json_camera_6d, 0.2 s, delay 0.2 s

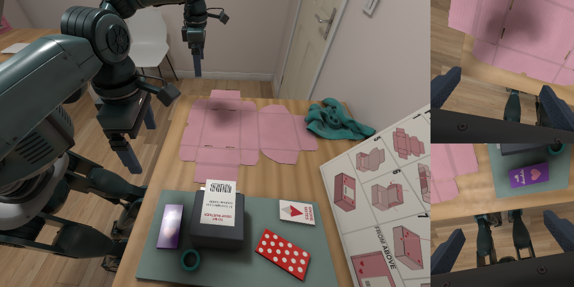R -147 1 417, 2 67 74, -2 74 -67, 110. L -54 -272 694, 2 67 74, -2 74 -67, 110. Base. Camera 539, -2 -67 -74
{"right": {"position": [-0.147, 0.001, 0.417], "rotation": [1.000, 0.004, -0.029, -0.023, 0.742, -0.670], "gripper": 0.110}, "left": {"position": [-0.054, -0.272, 0.694], "rotation": [1.000, 0.002, -0.029, -0.021, 0.742, -0.670], "gripper": 0.110}, "base": [0.000, 0.000, 0.000]}

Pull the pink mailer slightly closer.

{"right": {"position": [-0.147, 0.001, 0.418], "rotation": [1.000, 0.004, -0.029, -0.023, 0.741, -0.671], "gripper": 0.110}, "left": {"position": [-0.054, -0.273, 0.695], "rotation": [1.000, 0.002, -0.029, -0.021, 0.741, -0.671], "gripper": 0.110}, "base": [0.004, 0.063, -0.018]}
